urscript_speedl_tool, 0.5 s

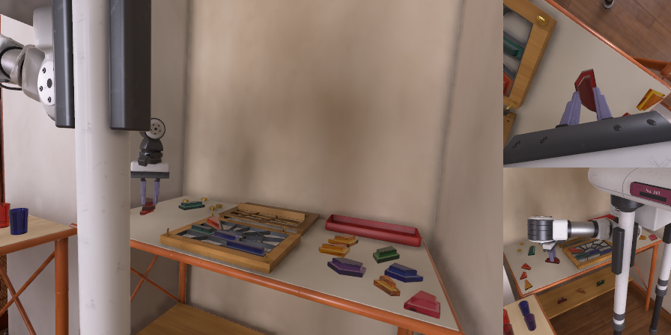R -309 207 868, -1 100 0, -94 -1 -33, 24. Base. Camera 297, 1 10 100, 100 -6 0

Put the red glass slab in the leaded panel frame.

speedl(in_tool([0.133, -0.192, 0.000, 0.00, 0.01, -0.71]), a=5)
rq_move(255)
set_base([0.000, 0.000, 0.000])
